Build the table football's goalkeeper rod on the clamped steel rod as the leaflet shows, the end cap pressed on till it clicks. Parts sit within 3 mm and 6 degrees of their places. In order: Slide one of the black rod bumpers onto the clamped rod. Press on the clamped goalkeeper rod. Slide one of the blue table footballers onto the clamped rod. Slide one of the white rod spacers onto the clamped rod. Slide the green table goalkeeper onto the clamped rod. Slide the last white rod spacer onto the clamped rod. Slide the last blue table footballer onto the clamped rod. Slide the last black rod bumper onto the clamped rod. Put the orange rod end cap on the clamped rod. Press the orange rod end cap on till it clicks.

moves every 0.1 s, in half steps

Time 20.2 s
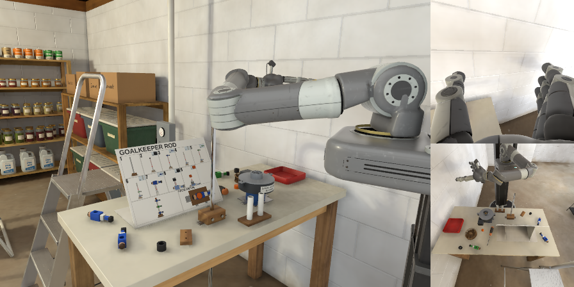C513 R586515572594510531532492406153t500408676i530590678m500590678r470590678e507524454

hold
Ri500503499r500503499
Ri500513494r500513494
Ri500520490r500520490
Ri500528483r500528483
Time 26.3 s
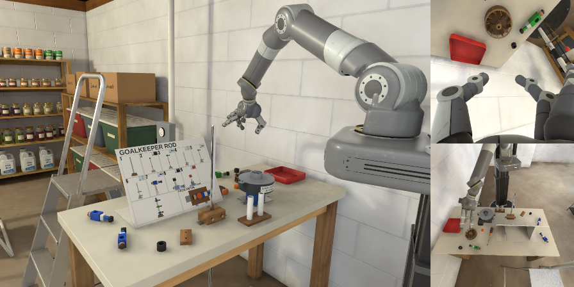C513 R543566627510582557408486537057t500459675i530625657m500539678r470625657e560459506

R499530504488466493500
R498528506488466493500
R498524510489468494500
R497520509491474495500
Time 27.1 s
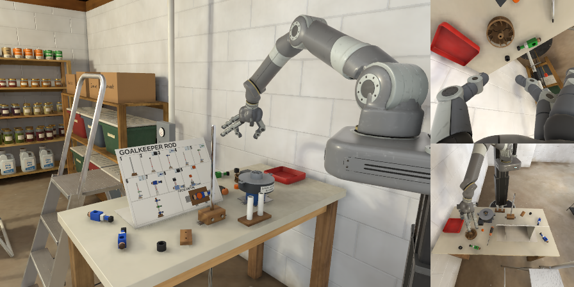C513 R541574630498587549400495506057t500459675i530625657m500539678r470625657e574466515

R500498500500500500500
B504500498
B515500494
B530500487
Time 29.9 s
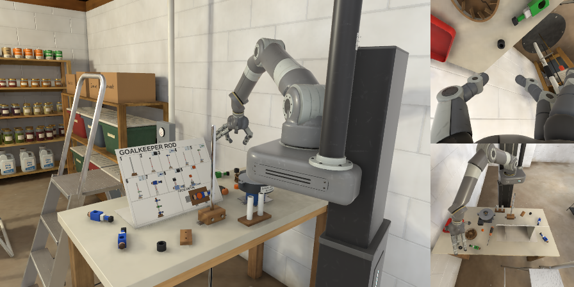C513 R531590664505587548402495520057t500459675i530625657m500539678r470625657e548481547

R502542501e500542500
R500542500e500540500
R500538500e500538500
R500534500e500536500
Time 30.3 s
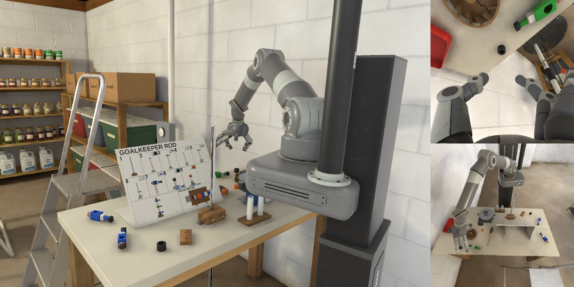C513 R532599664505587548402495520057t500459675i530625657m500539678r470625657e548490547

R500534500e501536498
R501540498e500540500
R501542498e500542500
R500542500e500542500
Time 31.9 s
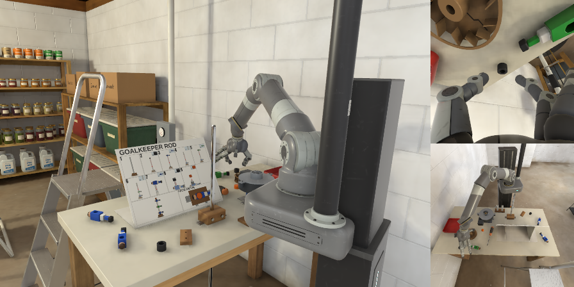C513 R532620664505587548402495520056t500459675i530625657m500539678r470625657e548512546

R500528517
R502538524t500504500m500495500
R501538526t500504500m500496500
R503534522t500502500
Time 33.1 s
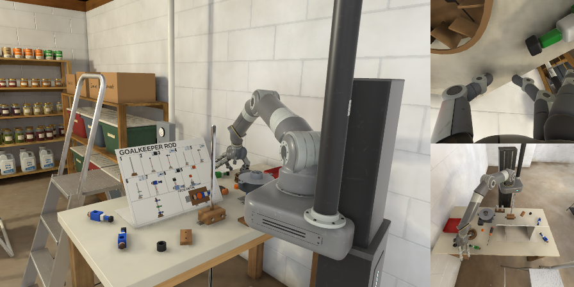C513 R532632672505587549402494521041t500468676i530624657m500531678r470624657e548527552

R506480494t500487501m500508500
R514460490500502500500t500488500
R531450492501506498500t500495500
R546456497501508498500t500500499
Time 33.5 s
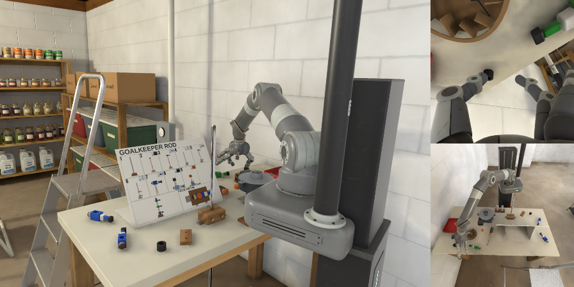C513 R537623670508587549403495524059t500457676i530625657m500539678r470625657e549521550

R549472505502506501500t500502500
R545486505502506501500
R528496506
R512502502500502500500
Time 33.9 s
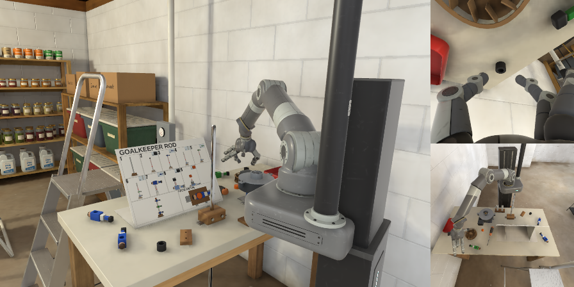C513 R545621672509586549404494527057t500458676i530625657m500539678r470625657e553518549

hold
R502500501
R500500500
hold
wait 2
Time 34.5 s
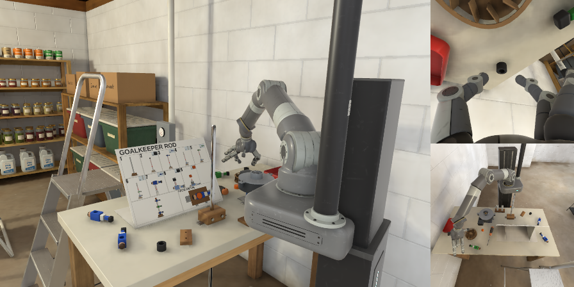C513 R546621672509586549404494527057t500459676i530625657m500539678r470625657e553518550

R502512507t500505500m500495500
R503524514
R504534518t500505500
R504534518t500501500m500499500
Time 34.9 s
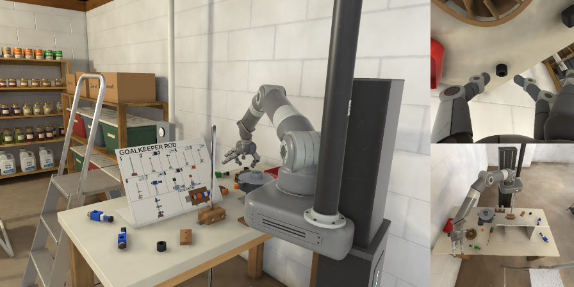C513 R546625674509587549404495527049t500463676i530625657m500535678r470625657e553524552

R503530516t500507498i500497502m500491498r500497502
R503524514501500498500t500503500i500499500m500497500r500499500
R503516510t500507499i500498501m500492499r500498501
R500510506t500499501i500502498m500501501r500502498
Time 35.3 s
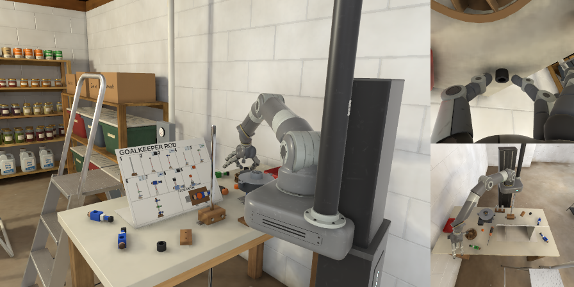C513 R547631677510587549404495527039t500467675i530623658m500529677r470623658e553531554

Rt500499501i500502499m500502501r500502499
hold
Rt500499500
hold
Rt500505500m500496500
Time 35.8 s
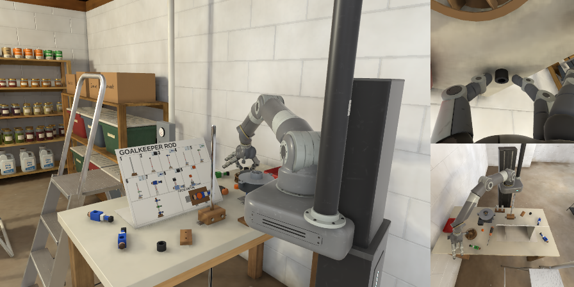C513 R547632678510586549404495527042t500466676i530625657m500531678r470625657e553532554

Rm500497500
Rt500507498i500497502m500490497r500497502
Rt500503500i500500499m500497500r500500499
Rt500505500i500501499m500496500r500501499
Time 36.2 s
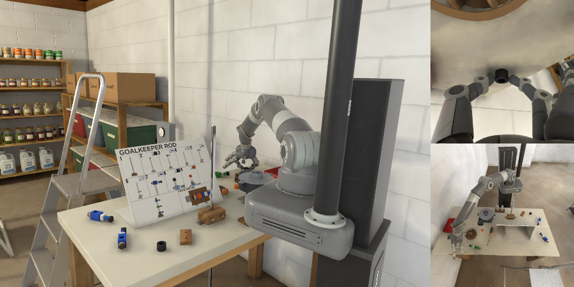C513 R547631678510586549404495527029t500472675i530623658m500524677r470623658e553532554

Rm500498501
Rt500504500m500496500
Rt500506498i500498502m500491497r500498502
Rt500514495i500493506m500478492r500493506
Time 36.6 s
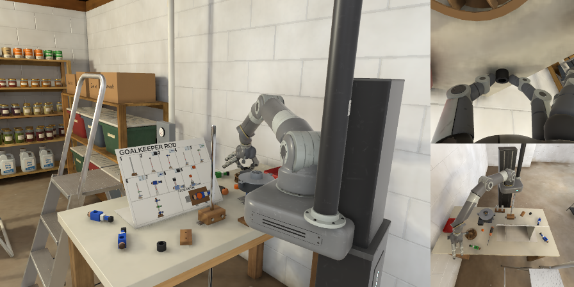C513 R547631678510586549404495527025t500475676i530624658m500523678r470624658e553532554

Rt500520492i500493506m500469486r500493506
R500496500t500519492i500492506m500471487r500492506
R501480498t500519493i500492506m500472488r500492506
R498460493i500492506r500492506
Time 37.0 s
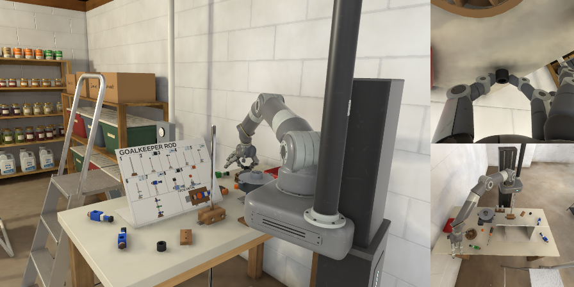C513 R547629677510586550404495527023t500476675i530614665m500522677r470614665e553531554

R494440476500502500500i500492505m500473488r500492505
R486426457500504500500t500518494i500492505m500473489r500492505
R480424438500504500500i500492505r500492505
R478430426498506499500t500517494i500492505r500492505
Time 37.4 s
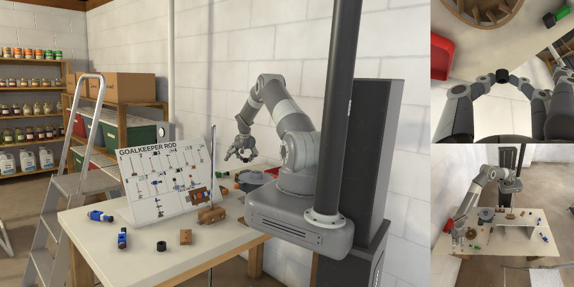C513 R544613667511586550405495530023t500476675i530604672m500522677r470604672e551512547

R478436420498506499500i500492504m500474489r500492504
R474438418497506501500
R473438416498506499500t500516494i500495502m500476490r500495502
R475440417498506499500i500496502r500496502
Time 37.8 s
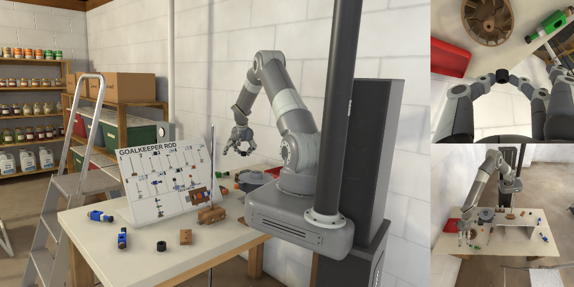C513 R538599649513586550406494533023t500476675i530597675m500522677r470597675e546492533

R474442414498506499500t500515494
R475442415498508499500
R475440415498508499500
R474442414496506499500
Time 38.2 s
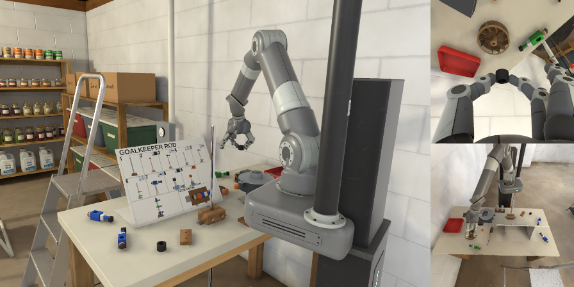C513 R533586630515586549408494538023t500476675i530594677m500522677r470594677e543477516

R474442414496506499500
R474444414498508499500
R472444413498508499500
R472444413498506499500
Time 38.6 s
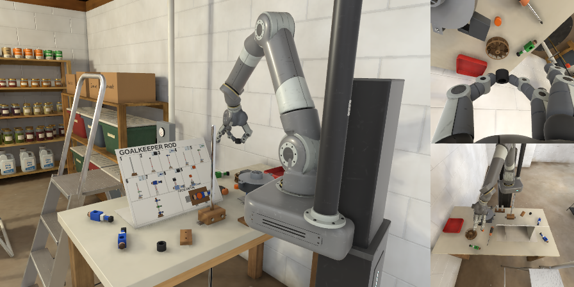C513 R527574611517586548410494542023t500476675i530594677m500522677r470594677e543467499

R472444413498506499500
R472446413498506499500
R472448413498506499500
R470448413499506497500
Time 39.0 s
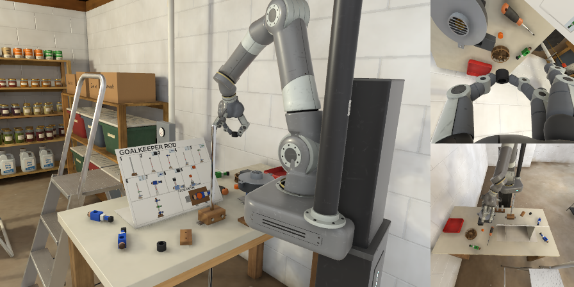C513 R521562592519586547411494546023t500476675i530594677m500522677r470594677e548460482

R470448413499506497500
R468448412498508499500
R468450412498508499500
R468452412498506499500
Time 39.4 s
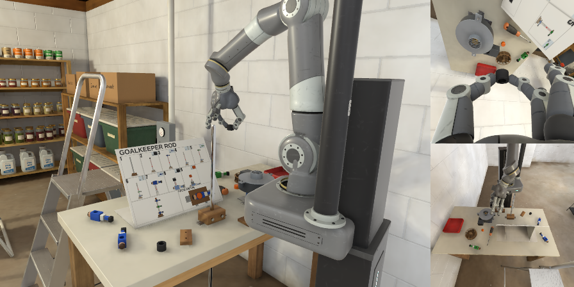C513 R515551572521586546414494550023t500476675i530594677m500522677r470594677e556457468

R466452411498506499500
R467454409498506499500
R465456409498506499500
R465456409499506497500
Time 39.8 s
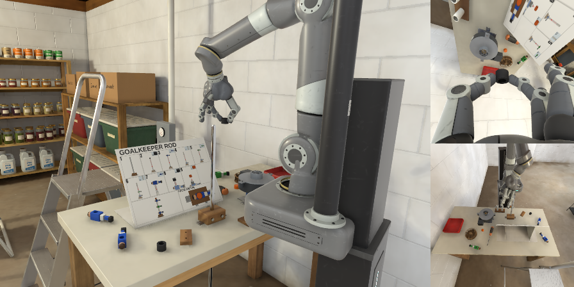C513 R508541552522586546416494553023t500476675i530594677m500522677r470594677e564456459

R465458409498506499500
R465460409498506499500
R467470409
R469482414498504499500
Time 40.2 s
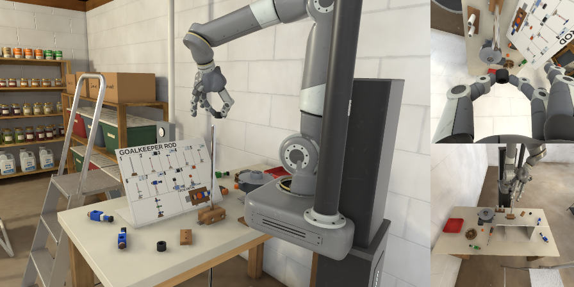C513 R501534532524586545417494556023t500476675i530594677m500522677r470594677e569457454

R475492434
R482500455498502499500
R488504474
R494504487
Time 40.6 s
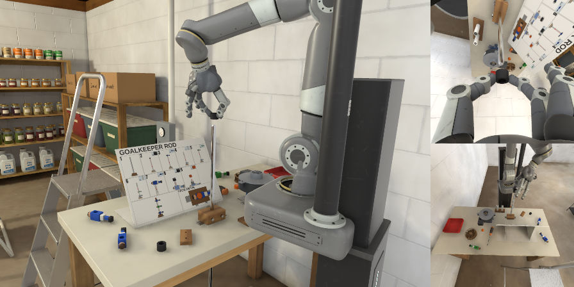C513 R498534523525586544418494557023t500476675i530594677m500522677r470594677e569457453

R498502495
hold
hold
R499510497
R498522493
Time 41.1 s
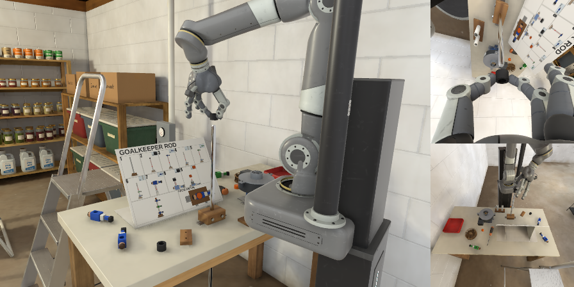C513 R497535522525586544418495557023t500476675i530594677m500522677r470594677e569457453

R499524496
R501522498
R500520500
R500520500
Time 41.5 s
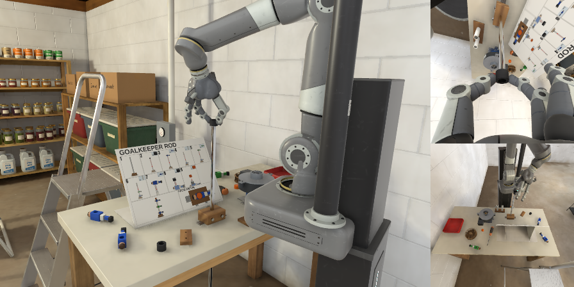C513 R497540522525586544418495557023t500476675i530594677m500522677r470594677e568457454

hold
hold
R501500498
hold
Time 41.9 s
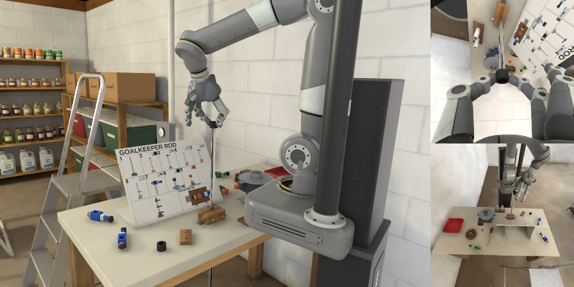C513 R497542522525586544418495557023t500476675i530594677m500522677r470594677e568456454

R500504500
R500520500
R501542498
R499568497
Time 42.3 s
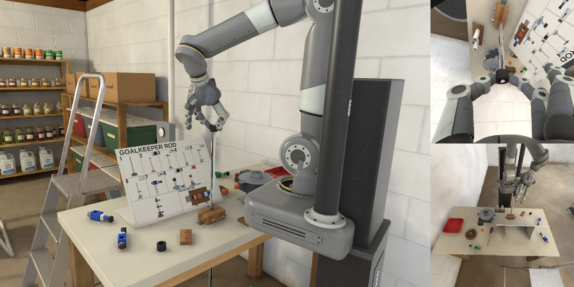C513 R497546522525586544418495557023t500476675i530594677m500522677r470594677e567456455

R499588497501500498500t500516495m500475490
R499598497503500499500
R499602497
R501600498
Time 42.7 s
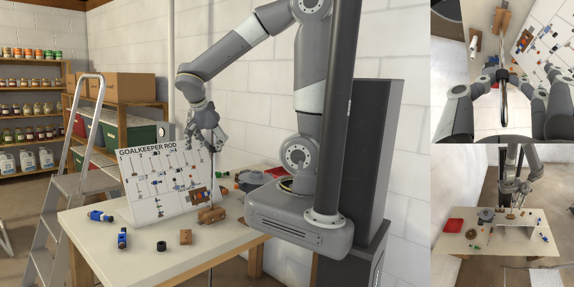C513 R497567522526585545418495558023t500476676i530594677m500522677r470594677e558456460

R501602498
R501602498t500514495m500477491
R501602498t500513495m500478491
R501602498
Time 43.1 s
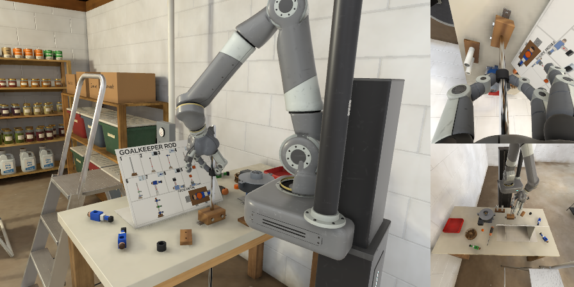C513 R497589522526585545418495558023t500476676i530594677m500522678r470594677e544459469

R501602498m500479492
R501602498t500512496e422534553
R501598498e424540551
R501582498
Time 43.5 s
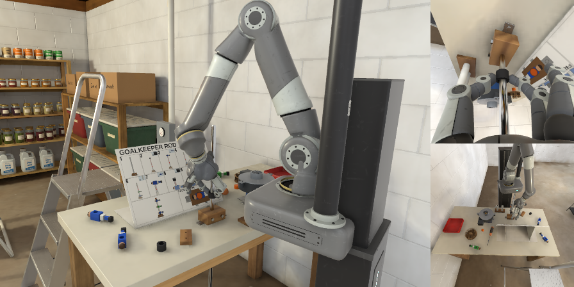C513 R498611522526585545418495558023t500476676i530594677m500522678r470594677e526466480

R501564498
R501544498
R501530498
R501514498
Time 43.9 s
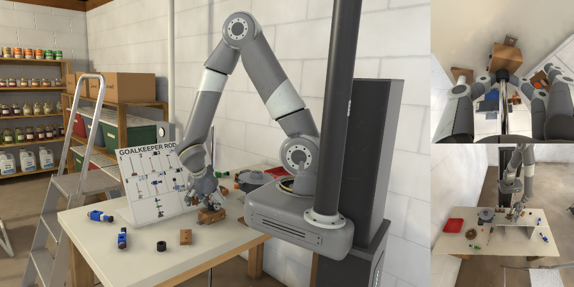C513 R498622522526585545418495558023t500476675i530594677m500523678r470594677e517471484

Rm500479492
Rt500513495
Rm500478492
Rt500510497m500483494
Rt500503499m500494498
R500500500t500499500m500501500
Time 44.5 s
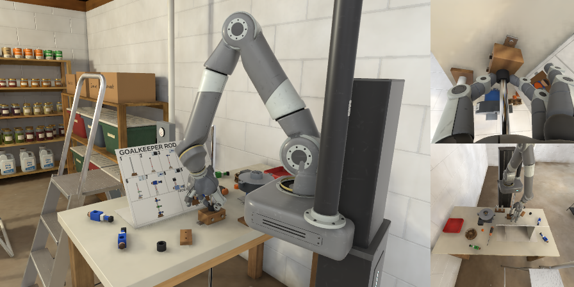C513 R498622522526586545418494557025t500477675i530594677m500524678r470594677e517471484

R498498499t500497500m500501500
R498496499t500496500m500502500
R500494500t500496500m500503500
R500494500t500488500i500515492m500511500r500515492
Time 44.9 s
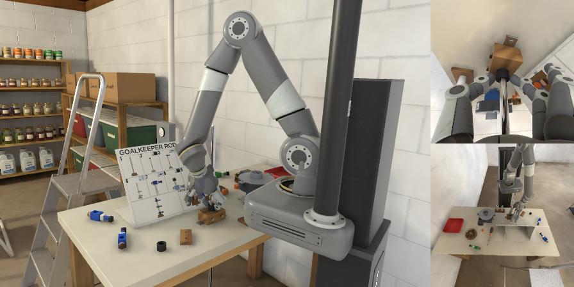C513 R498621522526586545418494557032t500472675i530595676m500527678r470595676e518471484

R498488495t500480500i500517491m500519500r500517491
R491478488t500474500i500517490m500524500r500517490
R486466480t500472500i500516489m500527500r500516489
R478458473t500474500i500513490m500527500r500513490
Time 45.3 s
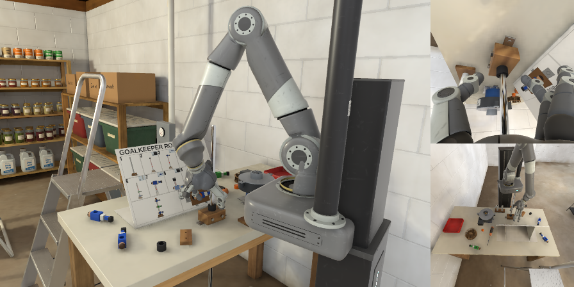C513 R495615518525586545418494557088t500444676i530618663m500556679r470618663e521468481

R467452467501498498500t500471500i500509492m500527499r500509492
R458452464499496497500t500479500i500504496m500519499r500504496
R448458462498496499500i500505496r500505496
R441466462498496499500t500493500i500505496r500505496
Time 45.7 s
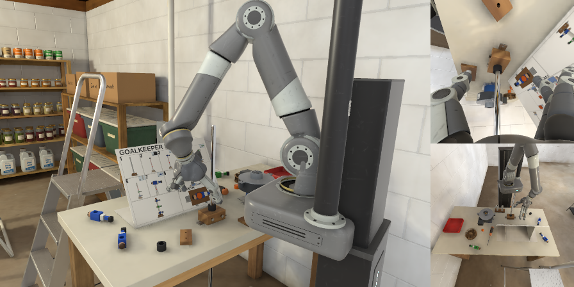C513 R485605510524586545417495555134t500421676i530622659m500578678r470622659e526465476

R436472464498494499500i500505496r500505496
R434478466498494499500
R434482466500494500500t500499499
R432484465499494502500
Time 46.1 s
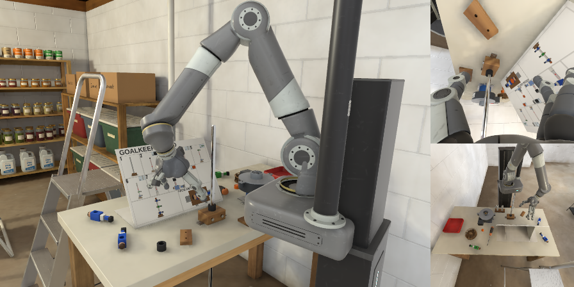C513 R470600502523586545414496551137t500419676i530625657m500579678r470625657e522467474

R429484466497492501500
R431484469498492499500
R430488470498494499500
R428490470499494502500
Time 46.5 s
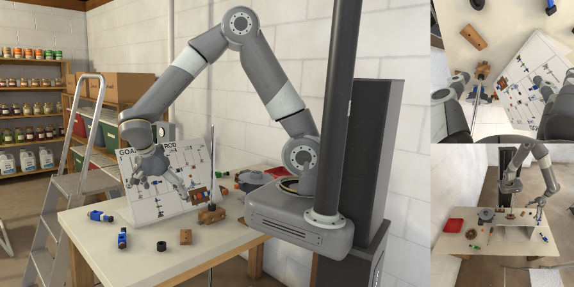C513 R455597495520587545412497547137t500419675i530625657m500579678r470625657e514470473

R426492475499492502500
R425494479497492501500
R424498487498494499500
R421502495500494500500e452538508
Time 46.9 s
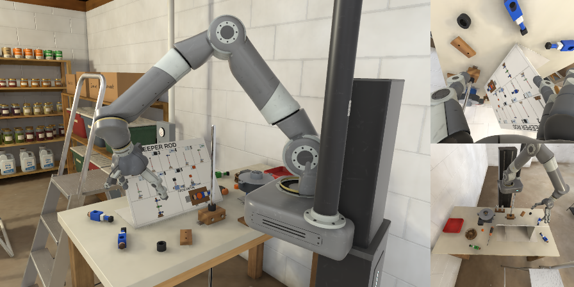C513 R438596491519587545409497542137t500418675i530625657m500579678r470625657e505477473

R422506504499494502500
R425510513497496501500
R427514520497496501500
R425516524
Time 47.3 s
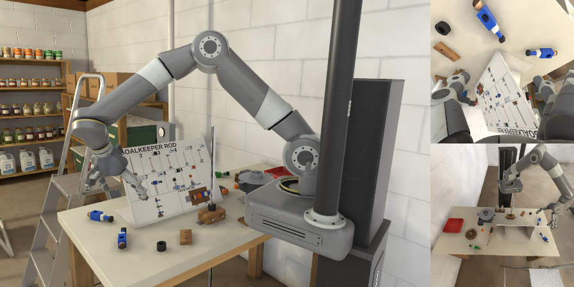C513 R421599494517588544408498539137t500418675i530625657m500579678r470625657e495486475

R427518527499496502500
R428520527499496502500
R430522528499496502500
R432524531499496502500
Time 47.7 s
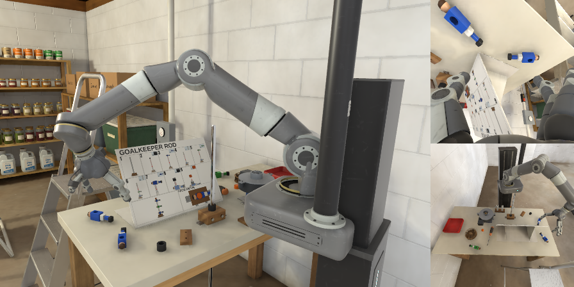C513 R405603500516588544407498537137t500418675i530625657m500579678r470625657e484499475

R433530531497496501500
R437534533
R450544533
R463552531499498502500
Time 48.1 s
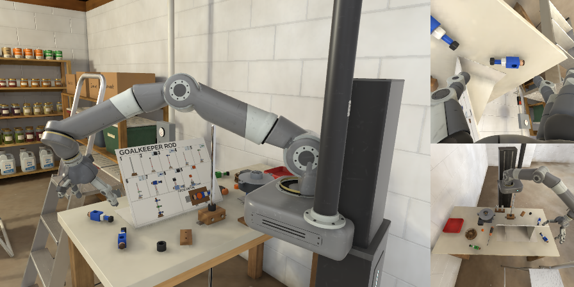C513 R392612507516589543407499536137t500418675i530625657m500579678r470625657e475515476

R478550526
R491544520
R500532513
R502520507
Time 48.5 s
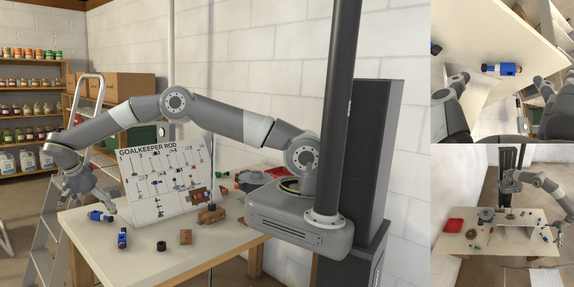C513 R390621510515589543407499536137t500418675i530625657m500579678r470625657e472524478

R501510504
R501506503
hold
R500500500
hold
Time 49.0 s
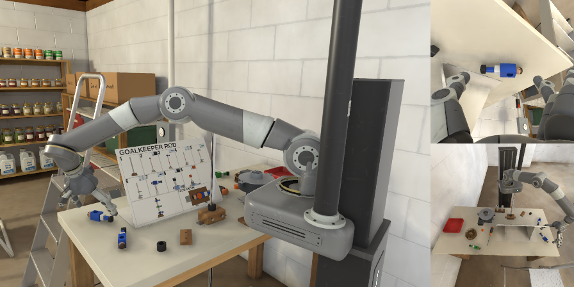C513 R390622511515589543407499536137t500418675i530625657m500579678r470625657e472524478

R500500500
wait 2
R502510505500498500500t500506500m500495500
R504522512
R507530517m500495500e500512517
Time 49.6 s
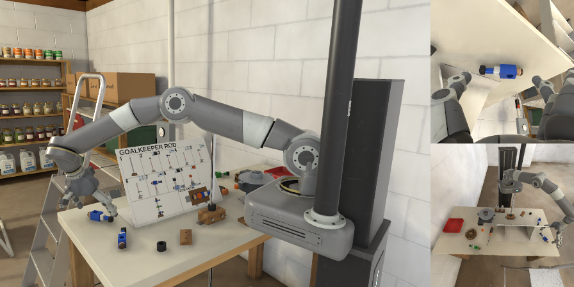C513 R391624512515589543406499535129t500423676i530625657m500575678r470625657e472525479

R507532517502498501500t500501501i500499501m500495501r500499501e500512517
R505530515t500508502i500495505m500485502r500495505
R505524510t500499501i500499500m500497501r500499500
R504514508t500506501i500497502m500491501r500497502
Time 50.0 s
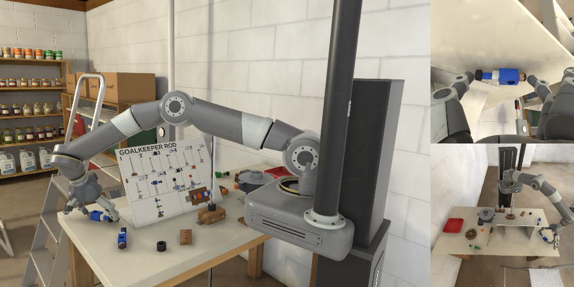C513 R392631515514589544406498534116t500427677i530622659m500565679r470622659e472528482

R502508505t500498499i500503497m500508499r500503497
Ri500503498r500503498
hold
R500500500m500503499
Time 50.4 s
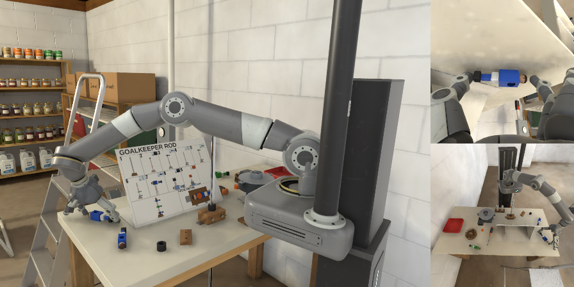C513 R392632516514589544406498534124t500425676i530625656m500572679r470625656e472528482

hold
Rt500507500m500497500
Rm500489500
Rt500505500m500490500
Rm500496500
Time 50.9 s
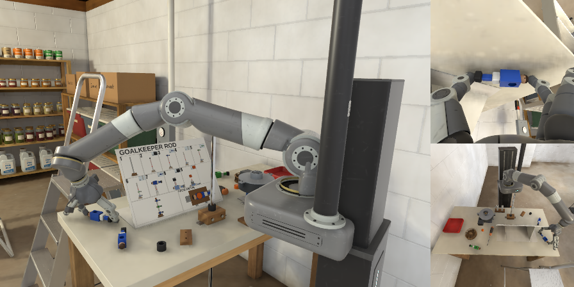C513 R392632516514589544406498534111t500430676i530625657m500565678r470625657e472528482

Rt500497500
Rt500507501i500498502m500486501r500498502
Rt500517501i500494505m500470499r500494505
Rt500527500i500491508m500460495r500491508
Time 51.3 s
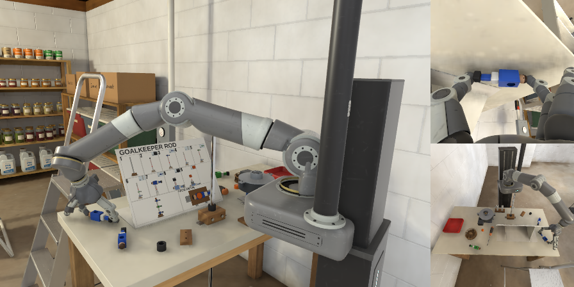C513 R392632516514589544406498534108t500430676i530621660m500561679r470621660e472528482

R502496501t500525500i500492507m500463496r500492507
R500480500i500492506m500465496r500492506
R501460498t500521500i500492506m500470497r500492506
R501434492500496500500t500518500i500494504m500474498r500494504
